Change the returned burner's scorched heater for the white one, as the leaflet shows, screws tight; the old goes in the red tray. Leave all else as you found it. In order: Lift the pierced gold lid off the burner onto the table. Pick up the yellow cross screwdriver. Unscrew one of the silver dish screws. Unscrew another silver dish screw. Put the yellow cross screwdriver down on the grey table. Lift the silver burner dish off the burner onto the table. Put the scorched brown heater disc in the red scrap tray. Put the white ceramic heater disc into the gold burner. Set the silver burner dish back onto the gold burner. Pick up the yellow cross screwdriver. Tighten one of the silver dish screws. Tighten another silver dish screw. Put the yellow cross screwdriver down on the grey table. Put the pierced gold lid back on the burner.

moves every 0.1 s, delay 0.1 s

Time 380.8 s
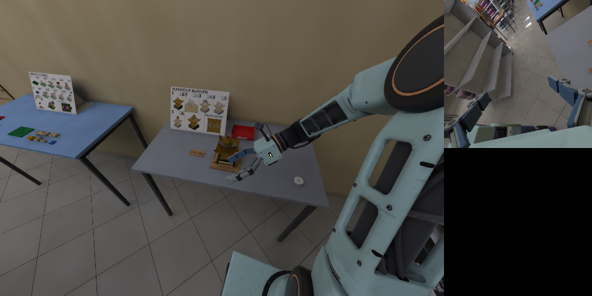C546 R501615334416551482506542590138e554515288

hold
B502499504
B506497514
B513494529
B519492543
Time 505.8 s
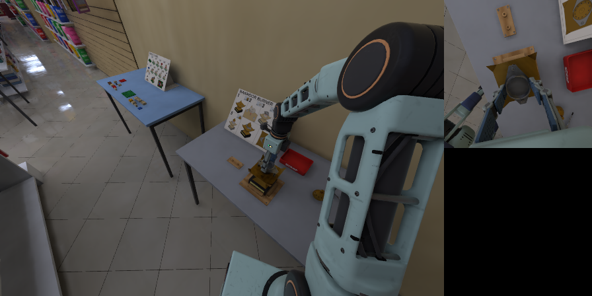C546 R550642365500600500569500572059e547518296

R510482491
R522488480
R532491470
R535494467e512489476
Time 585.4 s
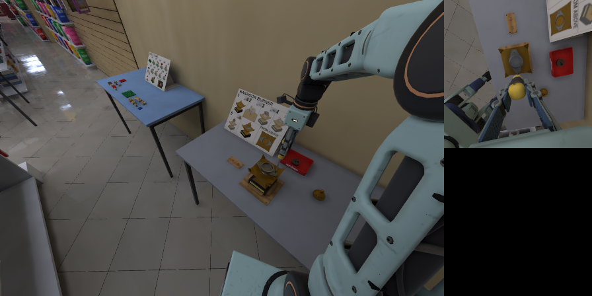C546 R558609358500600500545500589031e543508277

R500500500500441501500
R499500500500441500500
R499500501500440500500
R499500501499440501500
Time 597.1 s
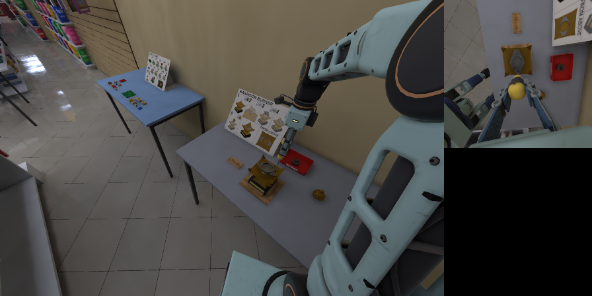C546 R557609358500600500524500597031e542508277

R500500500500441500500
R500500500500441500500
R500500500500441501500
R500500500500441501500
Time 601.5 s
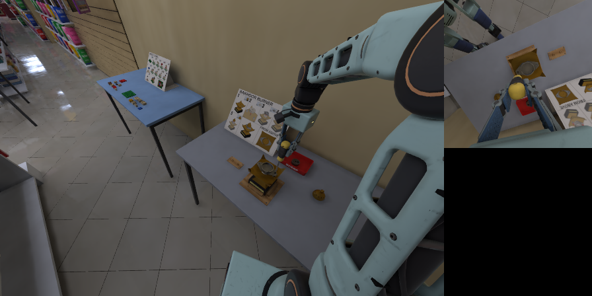C546 R558612358500600500466500594031e544509279

R500503499501561500500
R500503500500561500500
R500503500500560500500
R500503500500561500500
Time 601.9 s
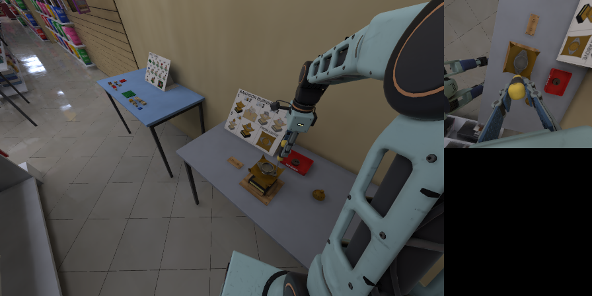C546 R558612358500600500553500585031e541509279

R500503499501556499500
R500503500500536499500
R500503500
hold
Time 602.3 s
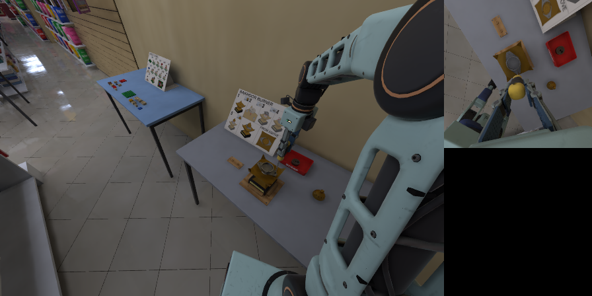C546 R558612358500600500583500555031e540509279

hold
R500498500500497500500
R500494500500491500500
R500493500500472500500
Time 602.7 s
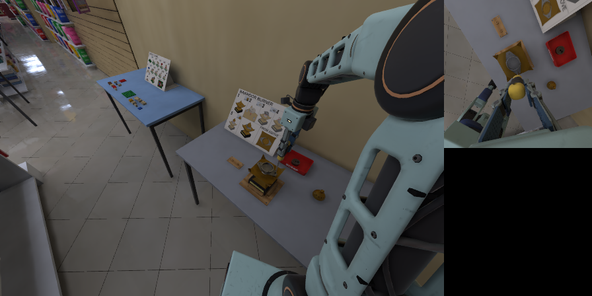C546 R557611357500600500580500560031e540508278

R500496500500452500500
R500498501500442501500
R500499501499441501500
R500500500500441501500
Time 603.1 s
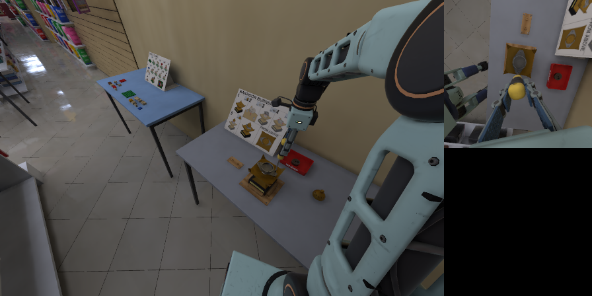C546 R557609358500600500513500599031e542508278

R500501500500441501500
R500500500500441500500
R500500501500441500500
R499500500500441500500
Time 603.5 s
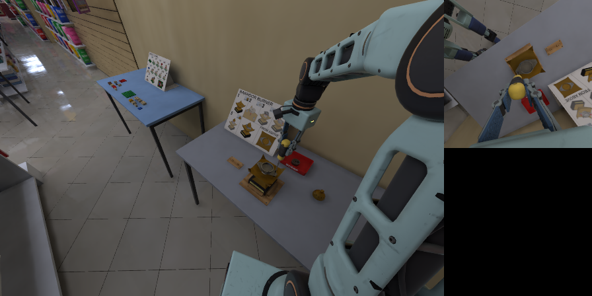C546 R557610358500600500432500574031e544508277

R499500500500440501500
R499500500500440501500
R500500500499440500500
R500500500500441500500
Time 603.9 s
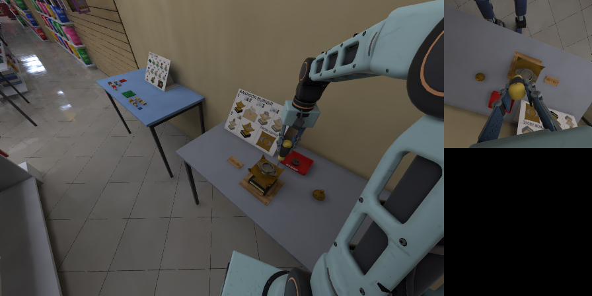C546 R557610358500600500400500493031e546508277

R499500500500441501500
R499500500500441501500
R500500500500441500500
R500500500500441500500
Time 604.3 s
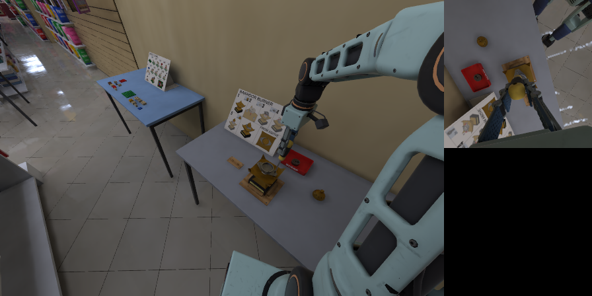C546 R557610358500600500442500418031e549509276

R500500499500441500500
R500500499500441500500
R500500500500441501500
R500500500500440501500
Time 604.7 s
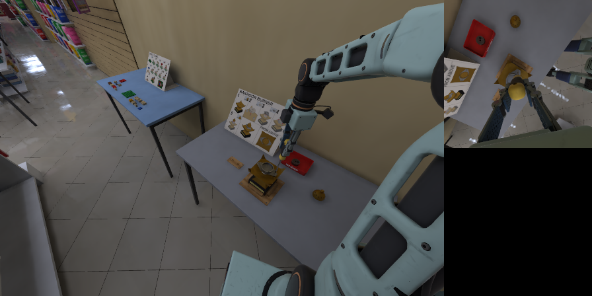C546 R557610358500600500537500407031e551509276

R500500500500444500500
R500500499500465500500
hold
R500500500500498500500
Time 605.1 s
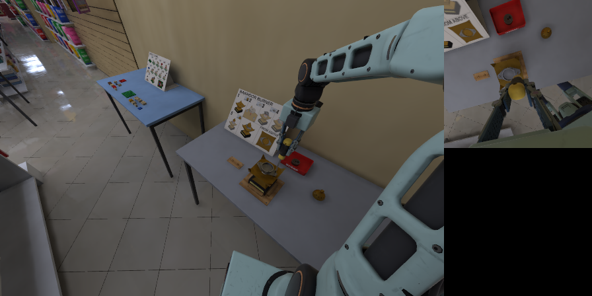C546 R557610357500600500572500431031e553509276

hold
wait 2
R501501500
R501505500
R501507500500504500500
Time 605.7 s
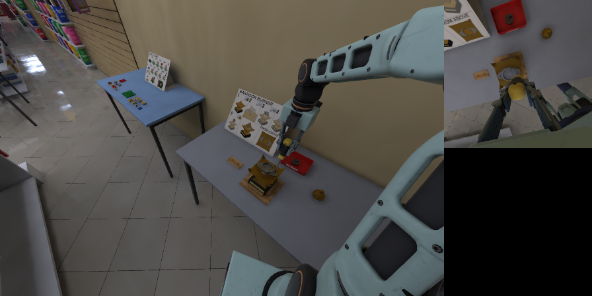C546 R557610357500600500572500431031e553509276

R500505500500525500500
R499503500500547500500
R499503500500558500500
R499503501500561500500
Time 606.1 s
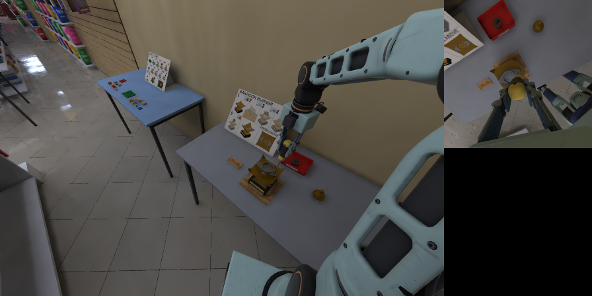C546 R557612358500600500533500406031e551509277

R499503501500560500500
R499503501500560500500
R499503501500561500500
R500503501500561500500
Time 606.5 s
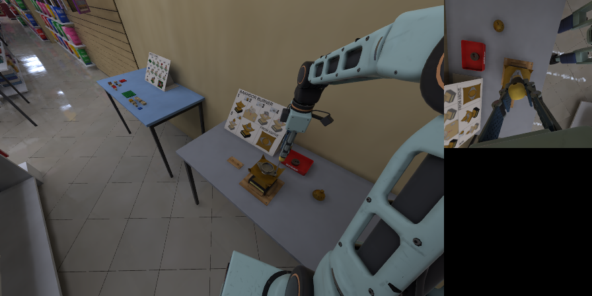C546 R557612358500600500447500415031e548509278

R500503501500561500500
R500503500501561500500
R500503500501560500500
R500503500501560500500
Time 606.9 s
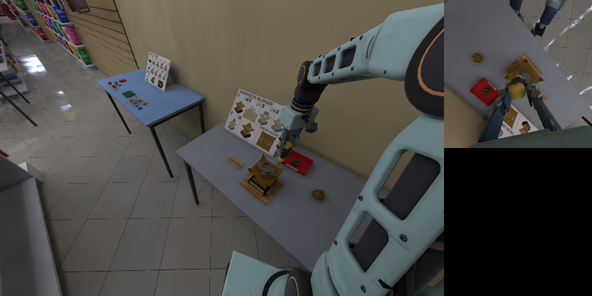C546 R557612358500600500401500489031e546509278

R500503501500561500500
R500503500500561500500
R500503500500560500500
R500503500501561499500
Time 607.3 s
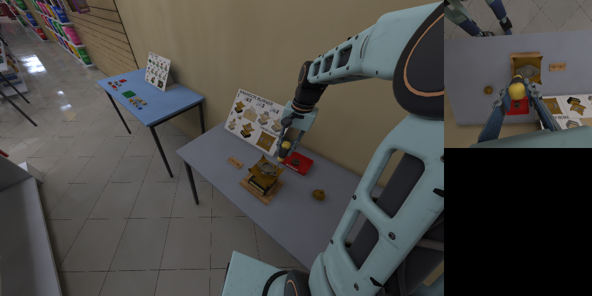C546 R558612358500600500438500578031e543509279

R500503500500560499500
R500503500500561499500
R500503499501561499500e498500499
R500503499501560499500
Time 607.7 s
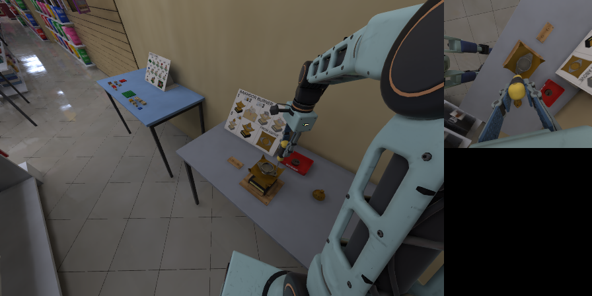C546 R558612358500600499511501599031e541509279

R500503499501560500500
R500503500500557500500
R499503500500536499500
hold
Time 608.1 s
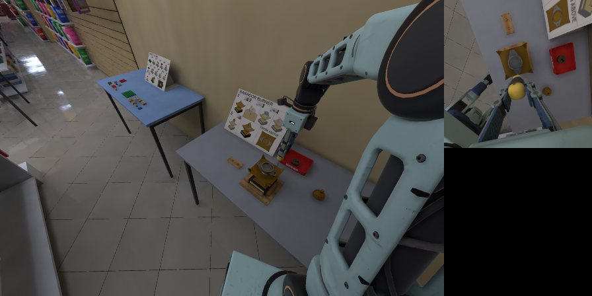C546 R558612358500600500581500559031e540509279

R500503500500502500500
hold
R500503500500499500500
R500503500500493500500
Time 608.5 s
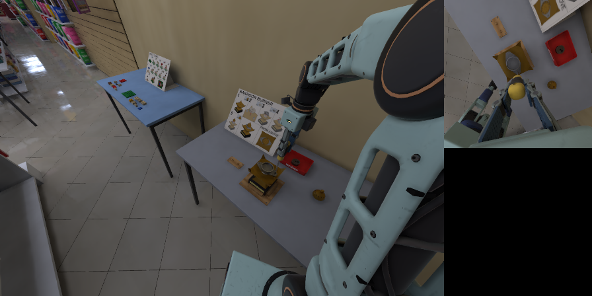C546 R558612358500600500584500555031e540509279

R500502500500488500500
R500498500500491500500
R500494500500493500500
R500493500500475500500
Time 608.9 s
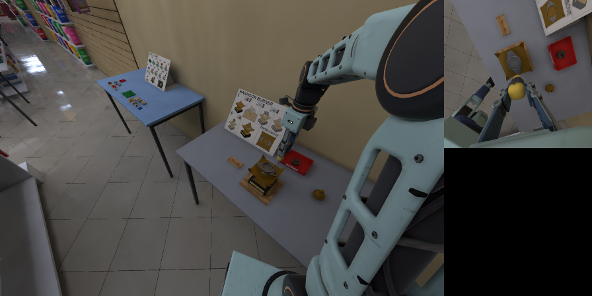C546 R557611357500600500576500565031e540508278

R499495501500454500500
R499498501500444500500
R500500500499442500500
R500500500499441501500
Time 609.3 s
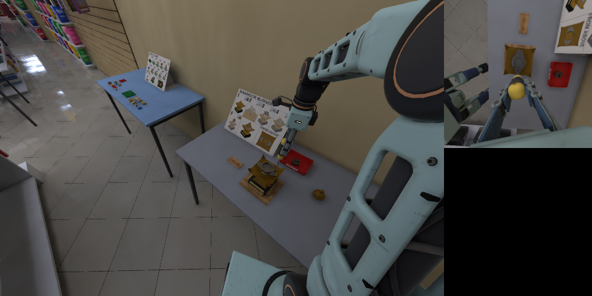C546 R557610358500600500508500600031e542508277

R500500500500442501500
R500500500500441501500
R500500500500441500500
R500500501500442500500
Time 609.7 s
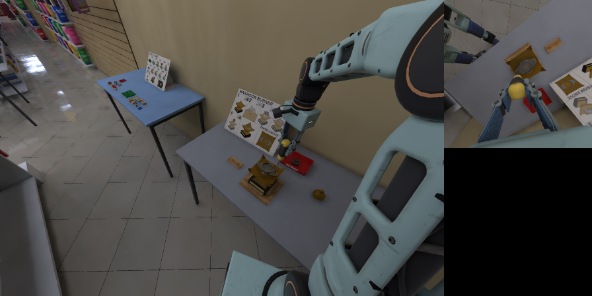C546 R557609358500600500437500577031e544508277

R500501500500442501500
R500500500500442501500
R500500500500442500500
R500500500500441500500
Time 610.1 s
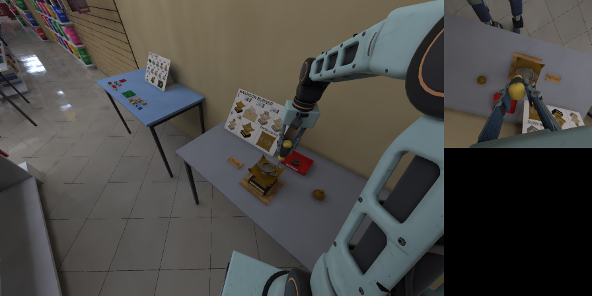C546 R557610358500600500400500491031e546508277

R500500500499441500500
R500500500500442500500
R499500500500441501500
R499500499500441501500
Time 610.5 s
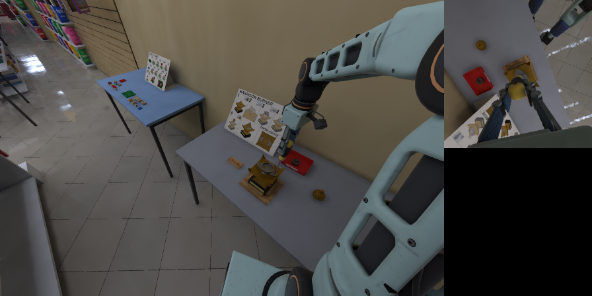C546 R557610358500600500444500417031e549508277

R500500500500442500500
R500500500500442500500
R500500500500442500500
R500500500500441501500
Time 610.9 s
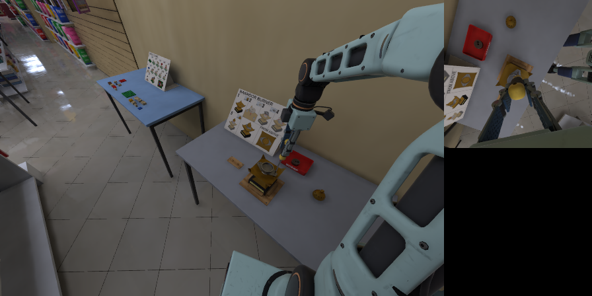C546 R557610358500600500517500401031e551509276

R500500500500446501500
R500500500500466500500
R500500500500487500500
hold
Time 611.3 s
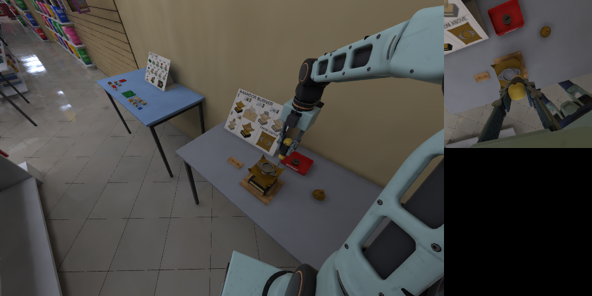C546 R557610358500600500572500430031e553509276

hold
hold
R501501500
R501505500
R500508500500503500500
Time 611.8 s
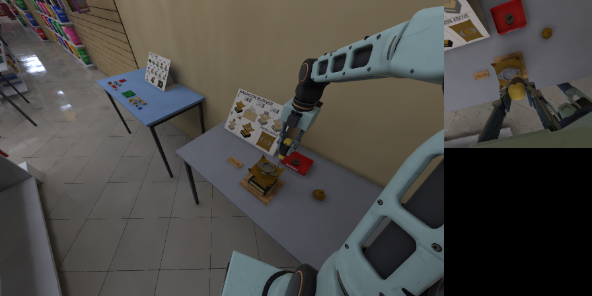C546 R558611358500600500572500431031e553509276

R500505500500523500500
R499503500500545499500
R499503500500555499500
R499503500500557500500
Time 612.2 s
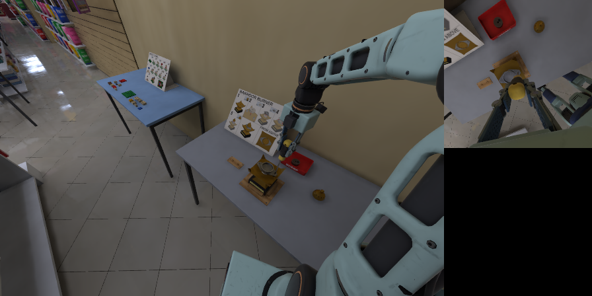C546 R557612358500600500536500407031e551509277

R500503500500558500500
R500503500500557500500
R499503500500557500500
R499503500500558500500
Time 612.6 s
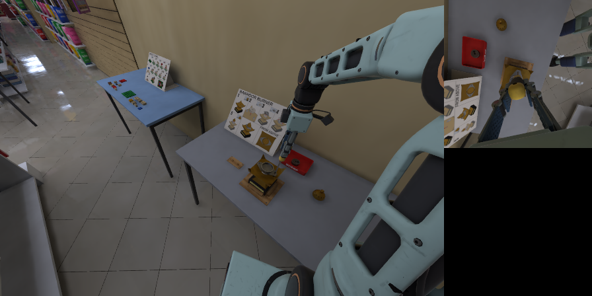C546 R558612358500600500454500411031e549509277

R500503501500558500500
R500503501500558500500
R500503501500557500500
R500503500501557500500
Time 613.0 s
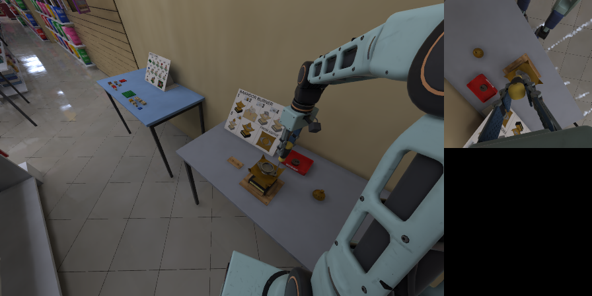C546 R558612358500600499401500486031e546509278

R500503500501558500500
R500503500501555500500
R500503501500536500500
hold
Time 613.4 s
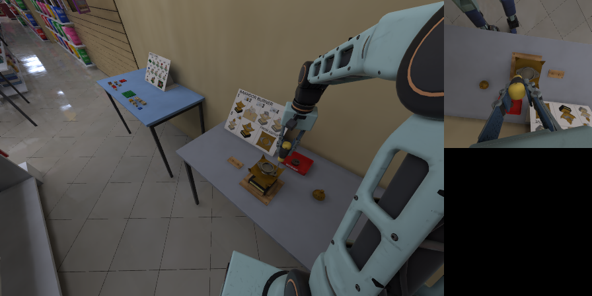C546 R558612358500600500413500550031e544509279

hold
R500503500501503500500
hold
hold
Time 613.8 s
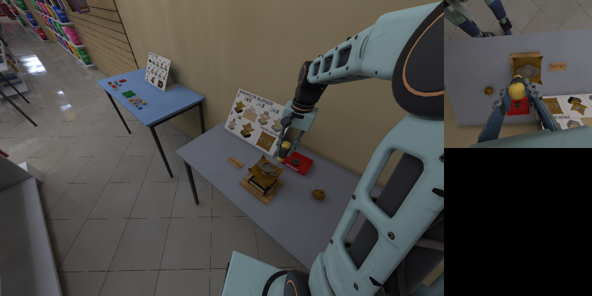C546 R558612358500600500416500554031e544509279

R500503500500518500500
R500503501500532500500
R500503500501526500500
hold
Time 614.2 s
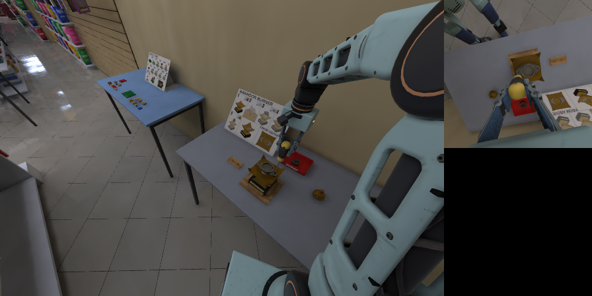C546 R558612358500600499432501574031e543509279

hold
R500503501500503500500
hold
R500503501500502500500
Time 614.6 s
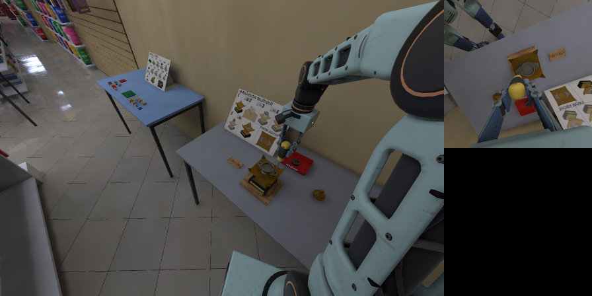C546 R558612358500600500435500576031e543509279

R500503500500496500500
R500502500501491500500
R500498500501492500500
R500493501
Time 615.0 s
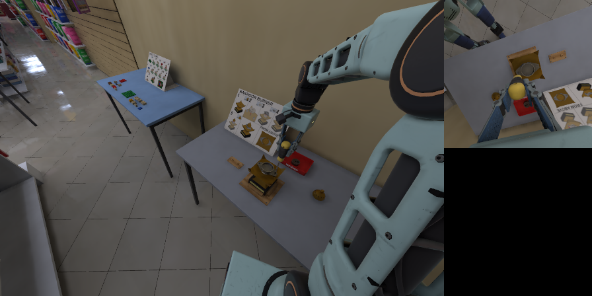C546 R558612358500600500429500570031e543509278

R501483501
R502477499500501500500
R506478499500503501500
R512483500501506501500
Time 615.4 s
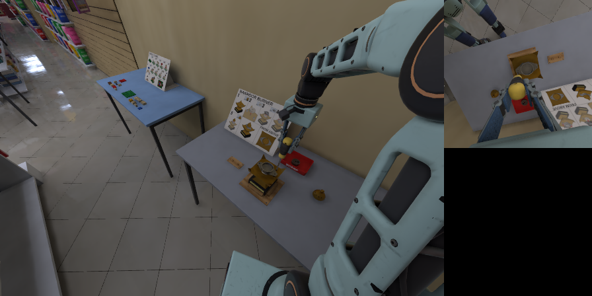C546 R559603358500600500429499571031e543507275

R528489500502513502500
R544493499504520503500
R554498499504523504500
R557500499504525504500
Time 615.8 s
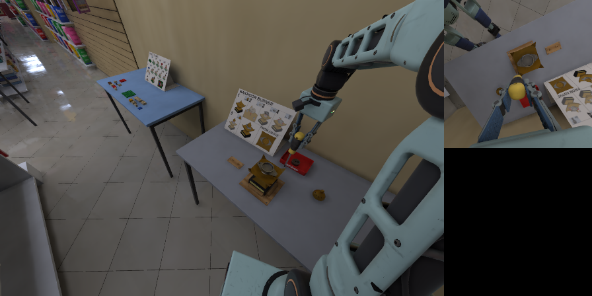C546 R572600358497600505446494584031e547508275

R556501500504525504500
R557501499504525505500
R557501499504525506500
R557502499503525506500
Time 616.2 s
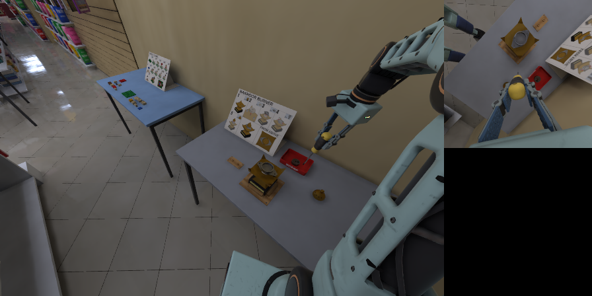C546 R597600357491599512482486597031e556511280

R556502499502524506500
R556502500503524506500
R557503499503525507500
R557503499502524508500
